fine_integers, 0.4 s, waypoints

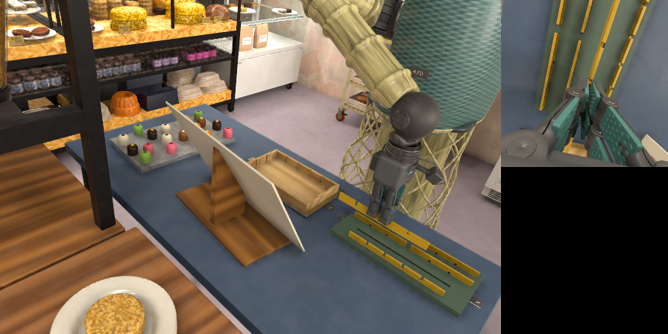R 744 139 83, -1 1 -100, 99 -13 -1, 3. Camera 1456 272 586, -69 -48 -54, -61 78 10
74354,13918,8273,-23490,-20681,-45,348

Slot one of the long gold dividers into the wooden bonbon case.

70592,-165,8246,-23476,-20694,72,39
